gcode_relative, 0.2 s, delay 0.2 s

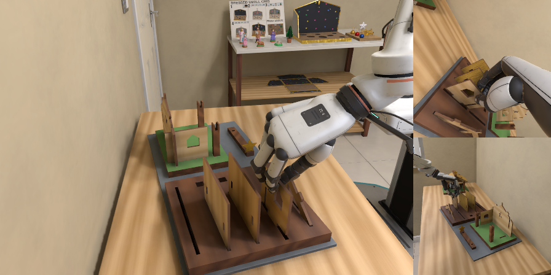R 637 477 138, 20 -35 -92, 97 19 13, 1, tips 21 55 176, 34 78 178, 9 78 178, -14 57 86, -30 57 77. Base. Camera 833 994 533, -10 -87 -48, -99 13 -4

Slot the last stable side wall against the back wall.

G91 G1 X0.2 Y-0.3 Z0.6 A0.0 B0.0 C0.0 S0.0
M100 (ring) 0.1 0.7 -2.4
M100 (little) -0.5 0.8 -1.8
